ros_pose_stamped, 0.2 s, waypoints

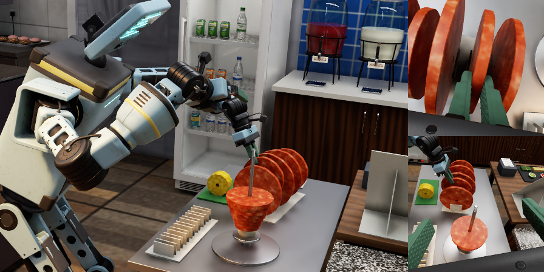R 538 -232 514, 40 81 -43, 90 -26 36, 110. L 636 214 197, 45 -20 -87, -40 -92 0, 13. Base. Camera 641 -1656 869, -10 95 -30, 99 12 5
right_pose: {position: {x: 0.5384, y: -0.2323, z: 0.5138}, orientation: {x: -0.612, y: -0.582, z: -0.504, w: 0.183}}
right_gripper: {position: 0.1100}
left_pose: {position: {x: 0.6358, y: 0.2142, z: 0.1973}, orientation: {x: 0.947, y: -0.197, z: 0.247, w: 0.053}}
left_gripper: {position: 0.0125}
base: {forward: 0.0000, left: 0.0000, turn_left: 0.000}

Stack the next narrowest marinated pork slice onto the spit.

right_pose: {position: {x: 0.5382, y: -0.2324, z: 0.5134}, orientation: {x: -0.612, y: -0.581, z: -0.504, w: 0.184}}
left_pose: {position: {x: 0.6391, y: 0.2142, z: 0.2505}, orientation: {x: 0.943, y: -0.189, z: 0.267, w: 0.055}}
left_gripper: {position: 0.0000}
